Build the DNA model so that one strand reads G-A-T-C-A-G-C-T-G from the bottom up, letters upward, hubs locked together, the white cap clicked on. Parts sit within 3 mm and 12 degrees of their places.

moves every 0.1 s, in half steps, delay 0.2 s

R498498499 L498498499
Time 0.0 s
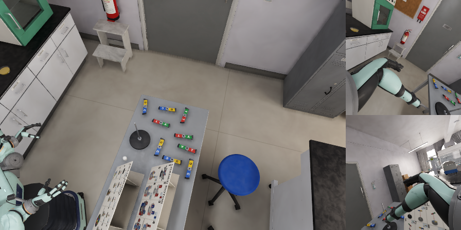C561 R372750303528527592591463483081t513490603i518589604m503590605e351766196 L317774377589537528538477411081t513510603i518411604m503411605e237764393

hold
L499500498498502501500
R498496499 L503506497495506503500e503502503
L507512494489508507500
L510516489486512508500e503504505
L514520484480518510500e500508506
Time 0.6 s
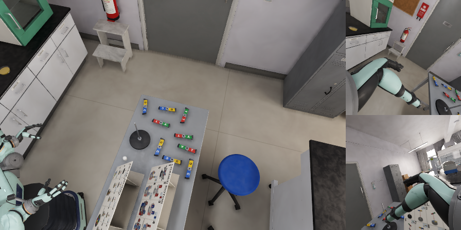C561 R372750303528527592591463483081t513490603i518589604m503590605e351766196 L318776376588540524536475410081t513510603i518411604m503411605e237764394

L517526477473520509500e502510508
L521530470467524509500e503510512
L522530459461528508500e504512514
L519528447452530507500e507514517
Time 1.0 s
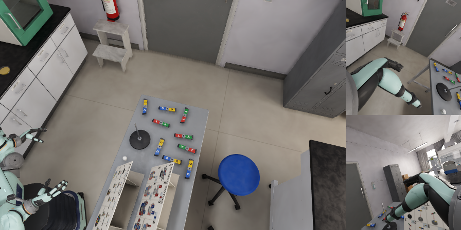C561 R372750303528527592591463483081t513490603i518589604m503590605e351766196 L322782371587549505526461412081t513510603i518411604m503410605e237765395

L520522437443532505500e507518519
L516510427432526501500e506516515
L506498422422512502500e501512510
L497484420412500505500e497508505
